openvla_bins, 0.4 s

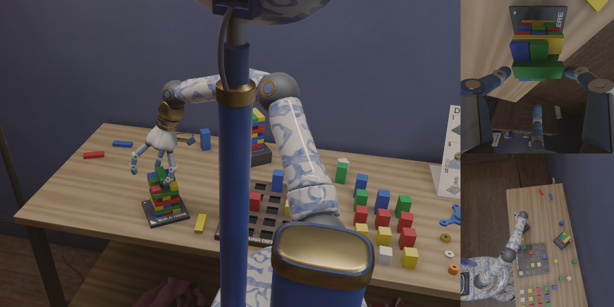R -229 53 1323, -32 86 40, -11 38 -92, 95, tips 0 -56 147, 49 29 147, -46 27 147. Base. Camera 915, 0 -84 -54

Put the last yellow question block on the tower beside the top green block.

128 125 126 128 128 128 180 128 128 128 128 127 128 128 128 128 128 128 128
